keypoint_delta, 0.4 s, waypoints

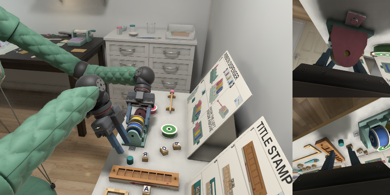R -68 479 546, 44 88 -16, 34 0 94, 40. L -29 499 702, -13 57 -81, 99 0 -16, 63. Base. Camera 549, 1 49 87, 100 -1 0

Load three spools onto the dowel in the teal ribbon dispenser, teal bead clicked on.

R500500500 L500501500514499499485499503 B500500500
